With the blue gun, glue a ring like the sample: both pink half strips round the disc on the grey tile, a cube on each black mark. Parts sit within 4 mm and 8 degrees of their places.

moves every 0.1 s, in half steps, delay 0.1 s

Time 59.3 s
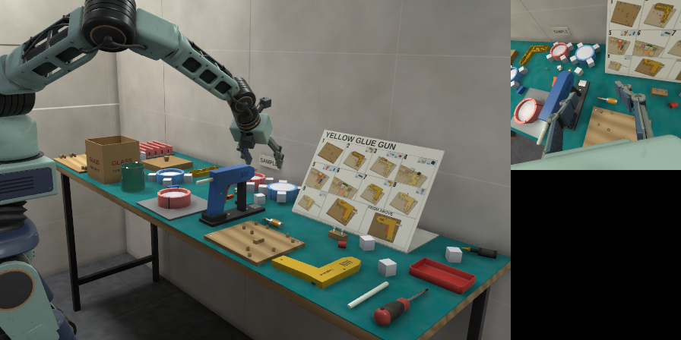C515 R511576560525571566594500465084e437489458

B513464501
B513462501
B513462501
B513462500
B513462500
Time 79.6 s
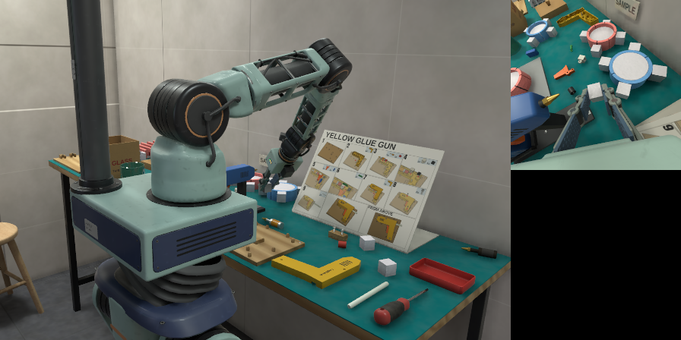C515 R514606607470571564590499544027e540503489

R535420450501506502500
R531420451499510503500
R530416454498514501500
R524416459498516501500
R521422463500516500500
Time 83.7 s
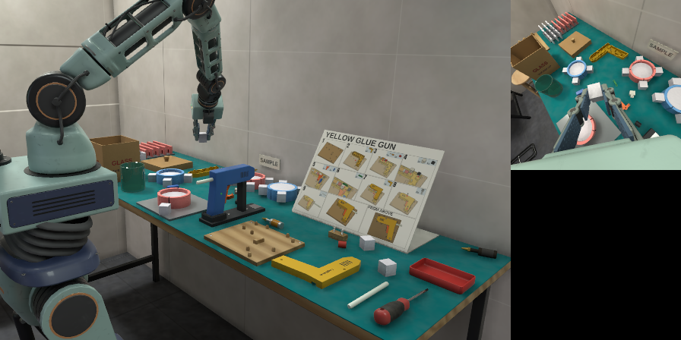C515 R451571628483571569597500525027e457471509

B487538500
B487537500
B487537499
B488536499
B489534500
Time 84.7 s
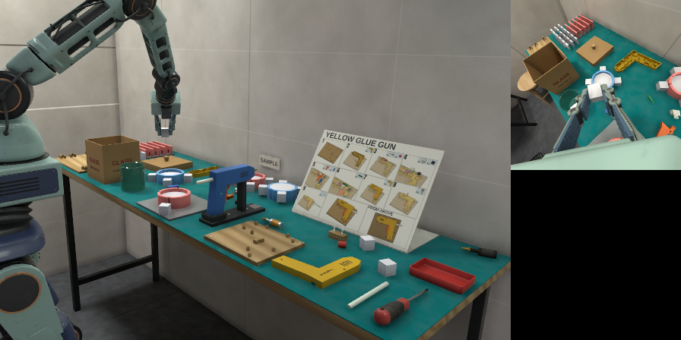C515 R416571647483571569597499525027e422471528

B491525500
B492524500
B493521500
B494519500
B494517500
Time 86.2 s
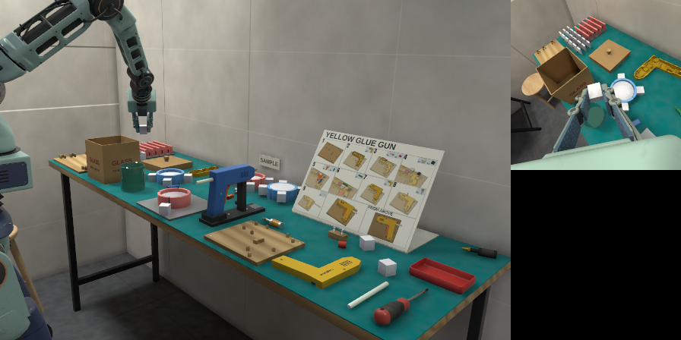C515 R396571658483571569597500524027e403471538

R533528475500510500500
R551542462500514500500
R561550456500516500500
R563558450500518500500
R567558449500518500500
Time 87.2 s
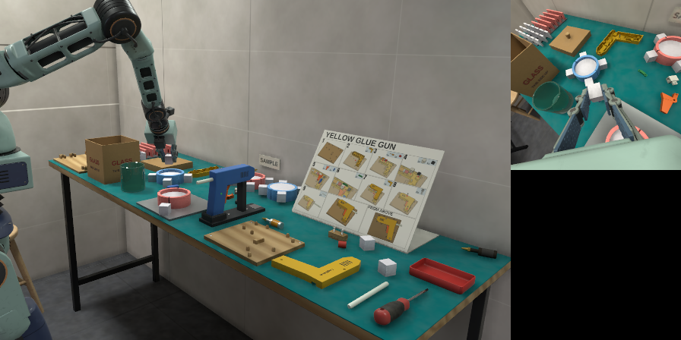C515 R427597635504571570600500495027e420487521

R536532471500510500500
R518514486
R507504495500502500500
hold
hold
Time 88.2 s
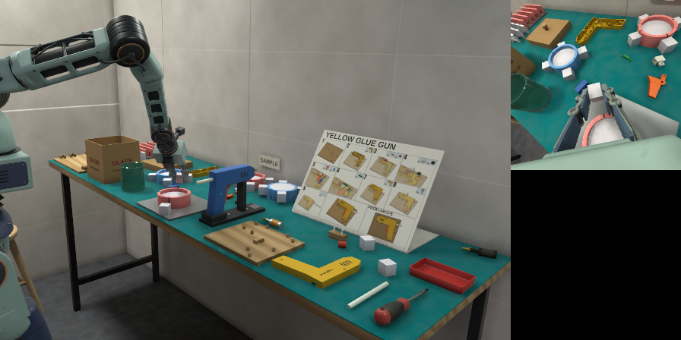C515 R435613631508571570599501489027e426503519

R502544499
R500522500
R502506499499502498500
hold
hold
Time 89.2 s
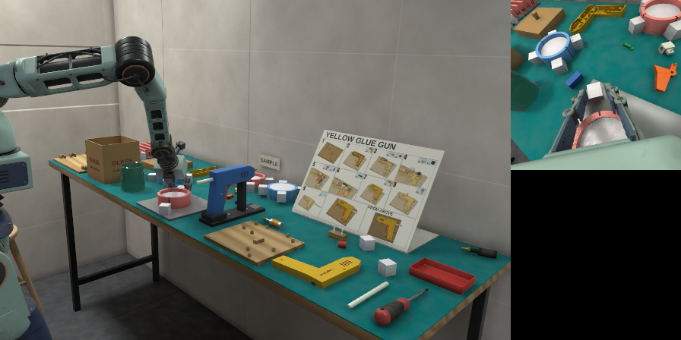C515 R435622631509571570599500488043e428509520

R499478492
R499460483500502500500e491454489
R503452477499510498500
R509460476500520496504
R515474478501530493500
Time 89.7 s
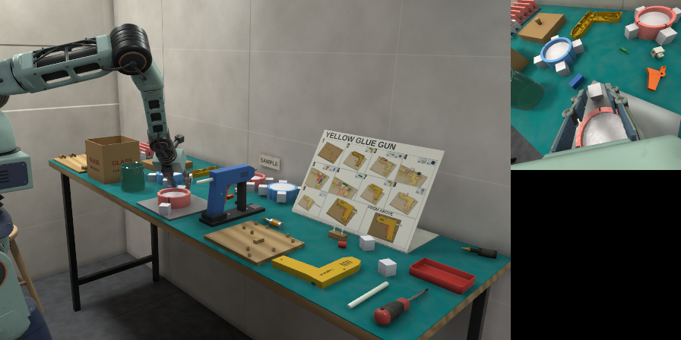C515 R436613627514571569598499482043e425498518

R515486480500534491506
R516492482500534489500
R518494481500534489500
R518492481500536491500
R518492481500534491505
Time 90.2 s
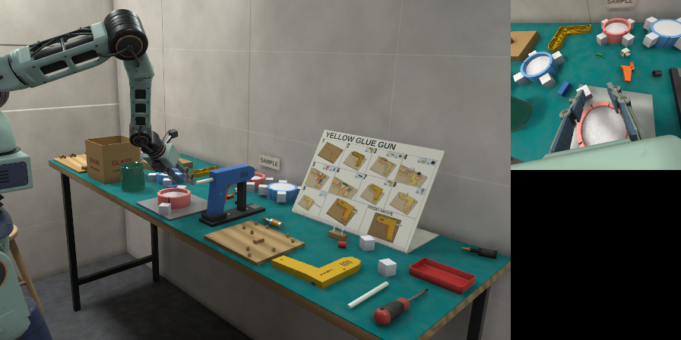C515 R440610621540568561587491452050e422493524

R518492481500534489500
R518492481500536489500
R516492482500536489500
R516492482500534491505
R516492482500534491500
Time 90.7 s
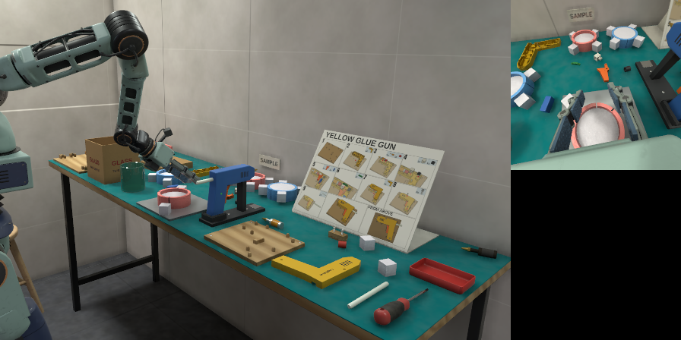C515 R445608615564563543566484426057e420494534

R518492481500536489500
R516492482500536489500
R515492480500534489505
R517490479501534488500
R517492479502536490500
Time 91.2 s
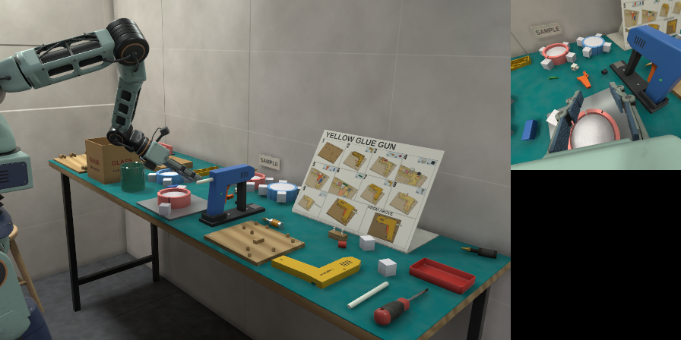C515 R449605609580557519537479409065e417499545

R515492480500536491500
R515492480500534489505
R515492480500534489500
R517492479500536491503
R516490478500536491500
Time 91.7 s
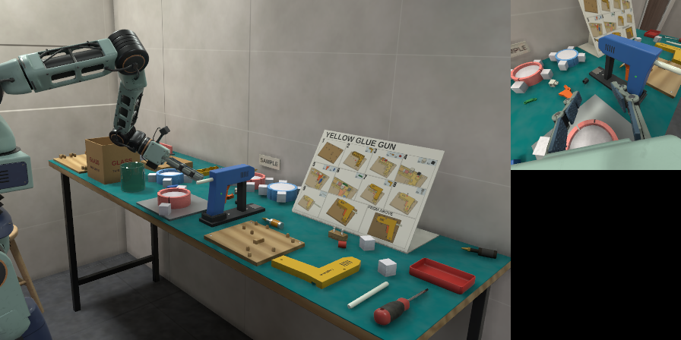C515 R454603603587549491503478403072e415506553

R515492478500534489500
R515492480501534488500
R515492480501534488505
R515490480500534491500
R515492478500534491500e482524530
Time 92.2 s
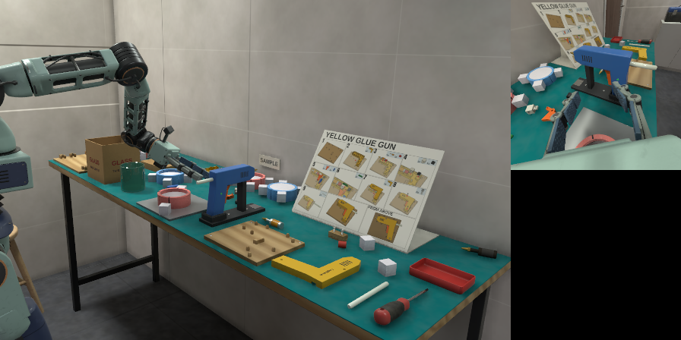C515 R458601597583541462468479407078e412514560

R515492478500534491500e477516532
R515490478500534489505e474520535
R514490481500534489500e473524534
R512492482502532490500e476524530
R511494484501526493500e482520519
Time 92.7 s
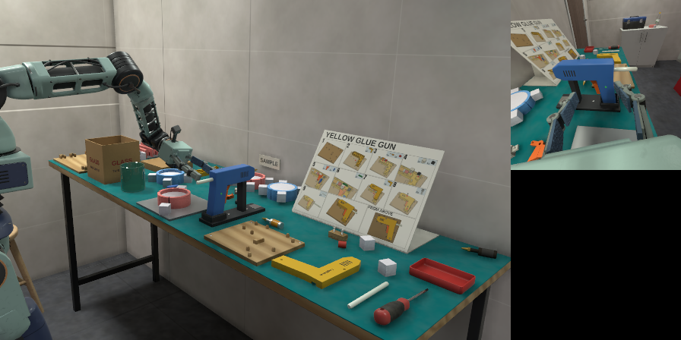C515 R461599592569534436438484424083e405520569

R509494490500518496500e486514513
R504498494
hold
hold
hold
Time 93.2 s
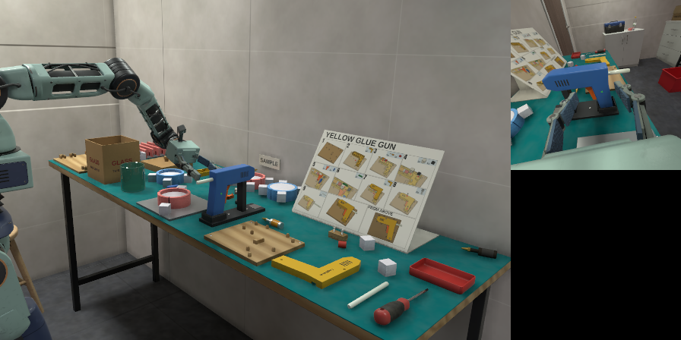C515 R463598589562532429429486431083e403522571

R507512490
R513526479500500500497
R521542467
R524548461500500500496
R528544459
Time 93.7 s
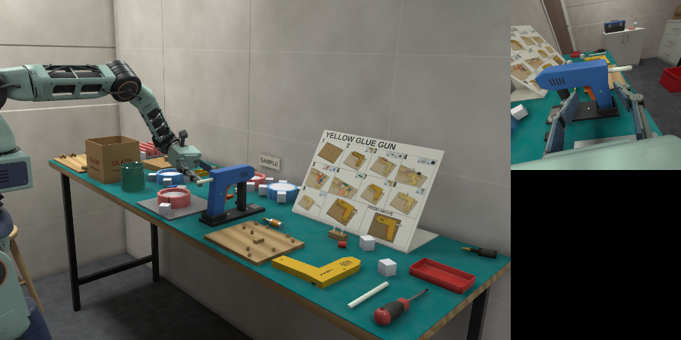C515 R466605584562532429429486431079e406526568

R528532464
R526522469
R520514476
R511508486
hold
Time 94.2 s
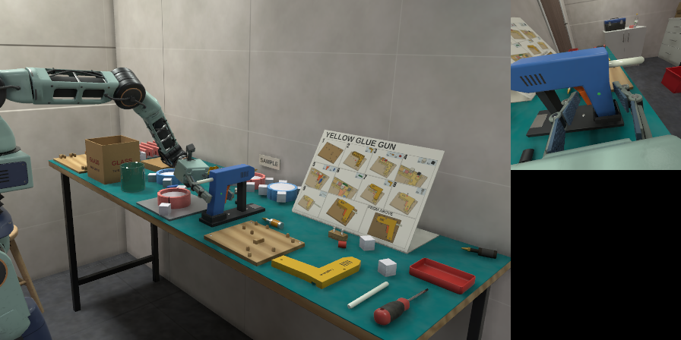C515 R473612576562532429429486431078e409529564

hold
R499500503500500500476
hold
R500500500
hold
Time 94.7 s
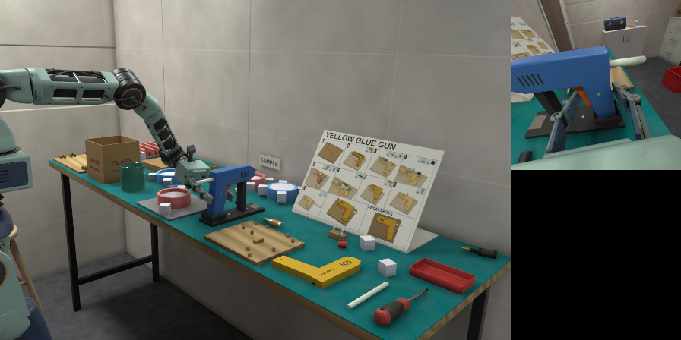C515 R473612576562532429429486431063e409529564

hold
hold
R500500500502498499493
R500500500502498499504
hold
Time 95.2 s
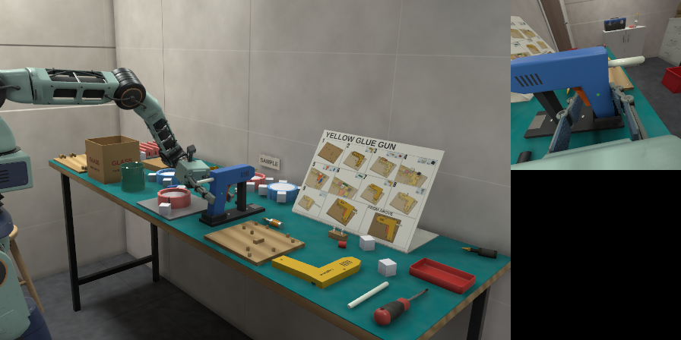C515 R472612576563533429429485431058e409529564

hold
hold
hold
R502478499
R500454500499500498500
R489442496492498501500
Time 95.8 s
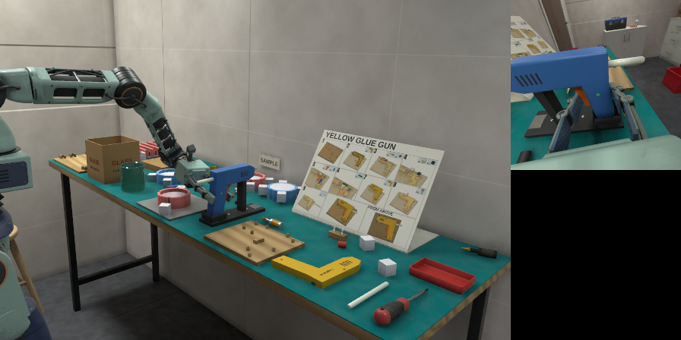C515 R473609576563532430430486430058e410524563

R475448493484494507500
R466460491476490510500
R458474490473488512500e487472510
R456482489471486515500e475470524
R456482489471486515500e470466526
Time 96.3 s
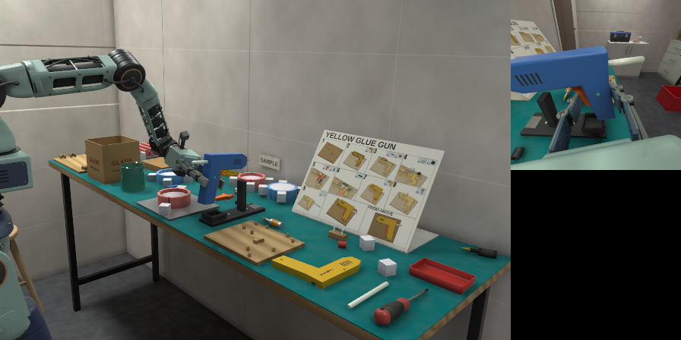C515 R464598574568525431439466428058e407514565

R456480489471488515500e468470527
R458482488471488513500e464474529
R458482488473488512500e466474526
R456482489473486514500e471476519
R458482488471486515500e476480515
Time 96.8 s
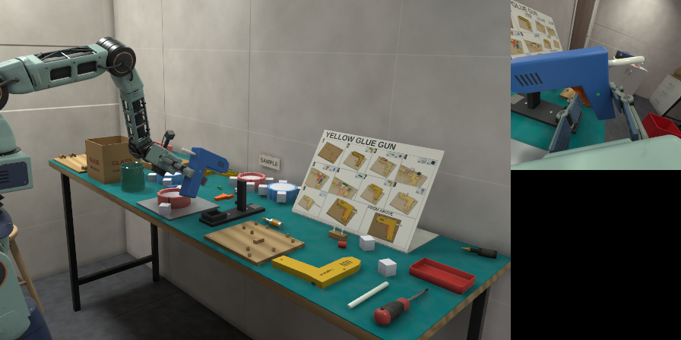C515 R452593570574516435455440434058e398505572

R458482488471486513500e470478517
R457482491471488513500e462478523
R456482489471488515500e467482519
R456484489471488515500e474480511
R458482488473486514500e467480514
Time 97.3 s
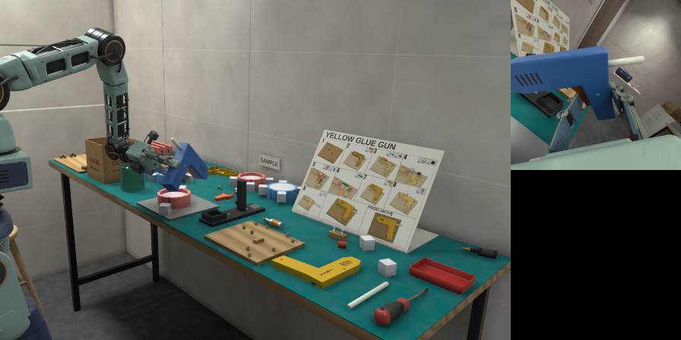C515 R441589567581510443474418449058e390499576

R457482491473486512500e456478519
R457482491473488512500e464478513
R458484488473488514500
R460484489473488514500
R466488493478490510500
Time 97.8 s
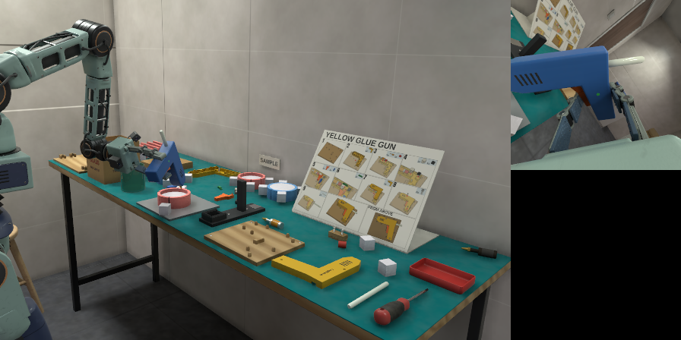C515 R429584564588507452492405471058e381493579

R476490495485492506500e475490509
R489494496493498503500e479492507
hold
R500500500
hold
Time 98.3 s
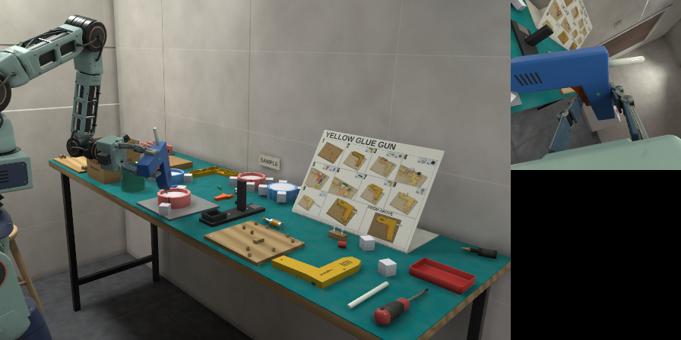C515 R425582563589507455498402480058e378492580

hold
hold
R501508487502496499500
R503516477500494500500
R505526487
R502532505
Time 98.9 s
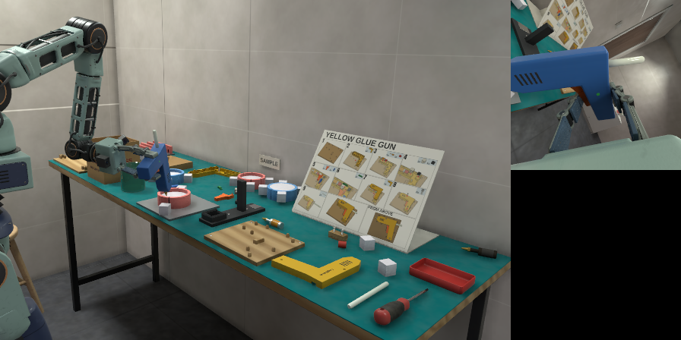C515 R425585560590506458498402481058e378495581

R501532513
R501524508
R502512504
hold
hold
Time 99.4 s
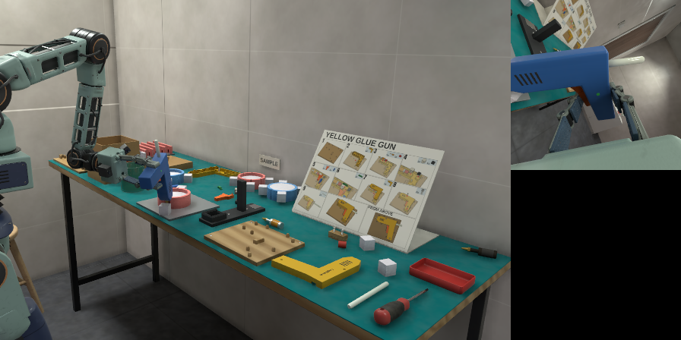C515 R426591562590507458498402481058e378500583

R500498500502500499490
hold
hold
hold
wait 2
R500498500500500500490
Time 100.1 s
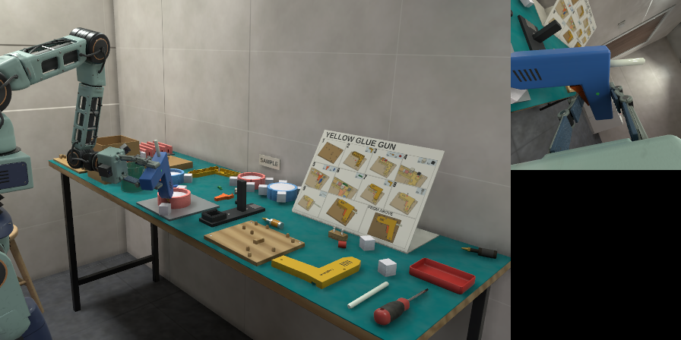C515 R426591562590507458498402480055e378500583

hold
hold
R497500499
hold
R500500500
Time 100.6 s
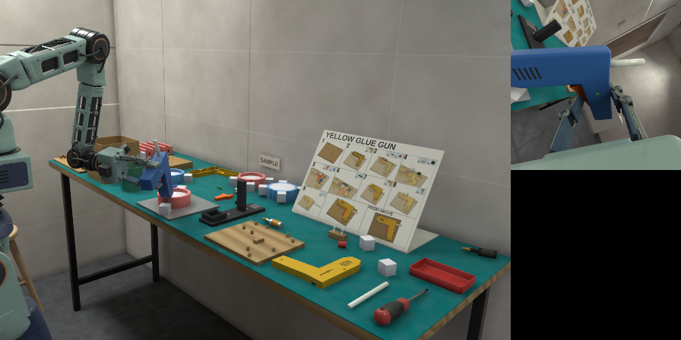C515 R425591562590507458498402480055e378500583

hold
hold
hold
R498478496502500499507
R499458498
R502456514
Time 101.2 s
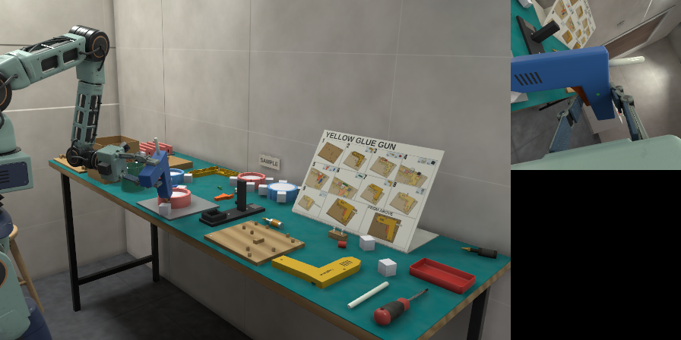C515 R426587562590507458498402480057e378496582

R503462538
R507478567e495492498
R510494587
R512502597
R511504596
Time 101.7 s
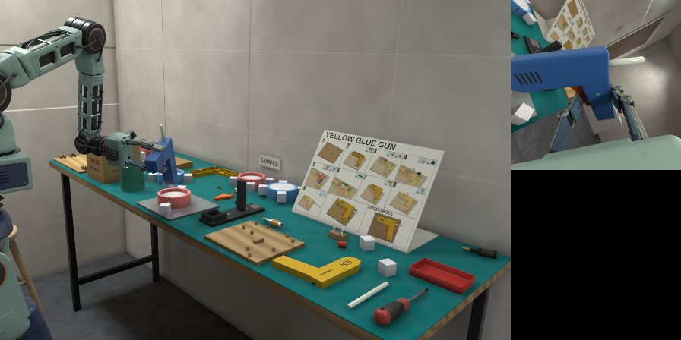C515 R428582580590507456498402480057e376495583

R511506585
R510514572
R506526548
R502534525
R503532512
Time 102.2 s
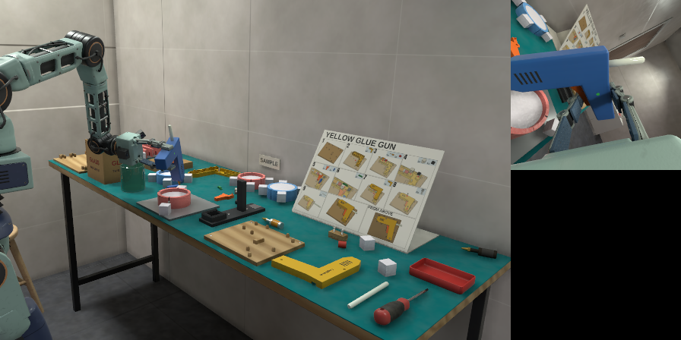C515 R430588596590507457498402480057e373505587

R501524508
R500512504
hold
hold
R500498500500500500490
hold
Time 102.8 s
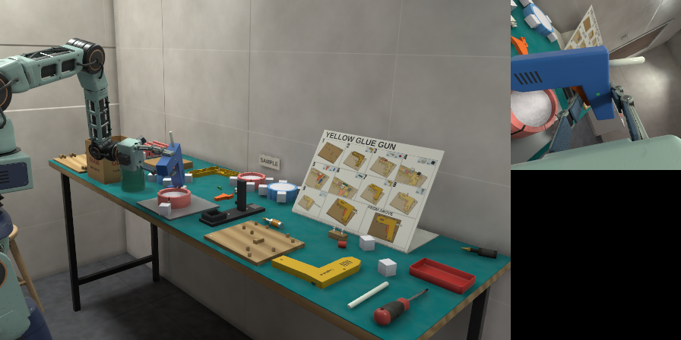C515 R430591597590507457498402480057e373508588

hold
R500500500502500499490
R500500500502500499490
hold
hold
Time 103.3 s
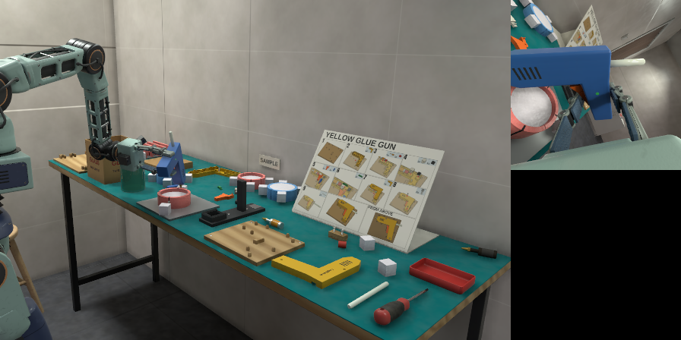C515 R430591598590507457498402480055e373508588

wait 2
R498474496500500500508
R500454491502500499500e492452491
R511456486511504495500e488456492
R523472483518510490500e498478495
R534490483525514487504
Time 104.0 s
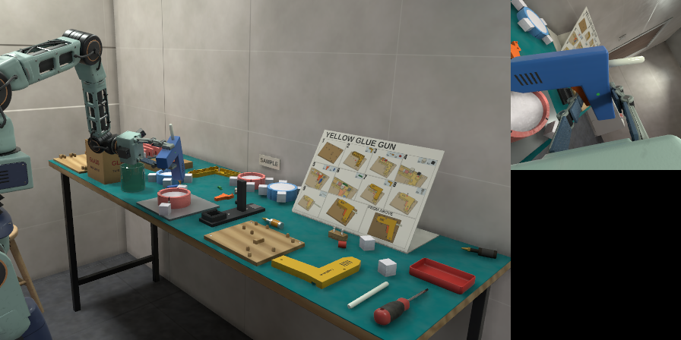C515 R431584595590507456495403475058e372500586

R540506481529516485500
R540512481529514485500
R540512481530514485500
R540512481531514486500
R541512480529514487500
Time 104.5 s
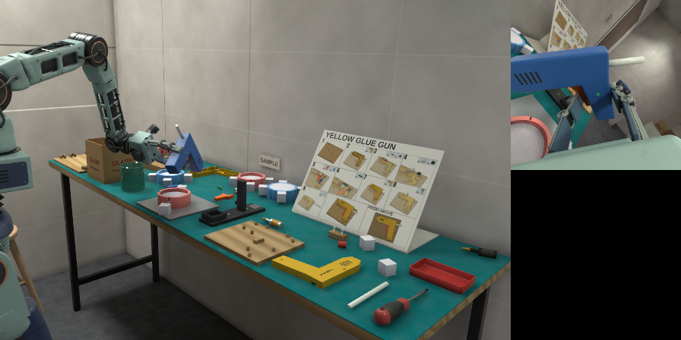C515 R442586590583508445477415453057e378504585

R540512481530514485500
R540512481530514485500
R540512481530514485500
R541512480530514485500
R542512482530514485500
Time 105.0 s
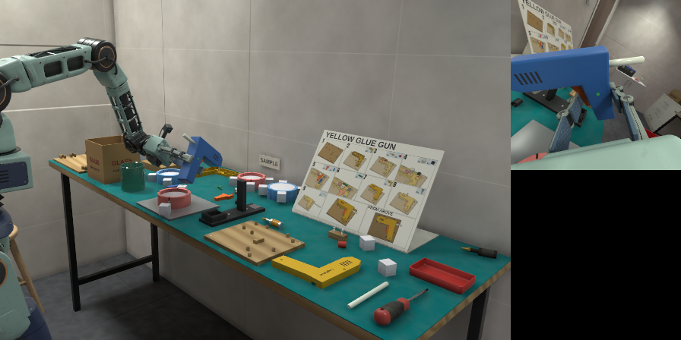C515 R453590585576514436458436436058e385507582

R540510481531514486500
R538512481531514486500
R540512481530514485500
R540512481529514485500
R540514482529514485500
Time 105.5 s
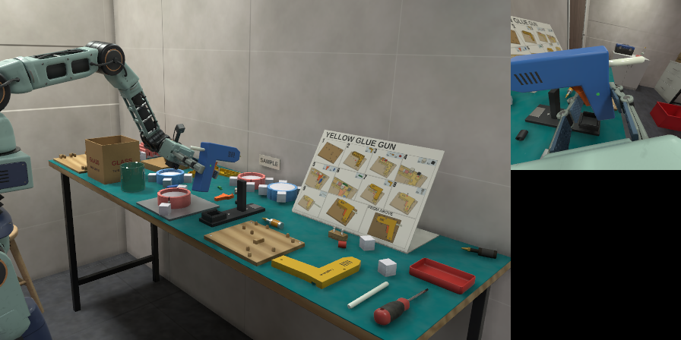C515 R465593579569522431441463429058e392509578

R538520483529514485500
R537528484527512486500
R524538490518508492500
R507544497507502497500
R500530500
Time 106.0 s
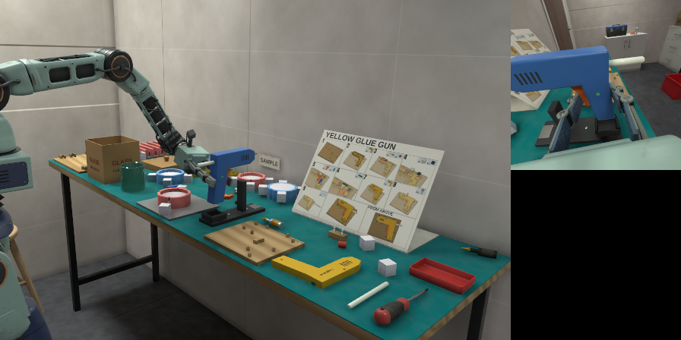C515 R473602575563531429429485431058e398516575

hold
hold
R500498500502500499500
hold
hold
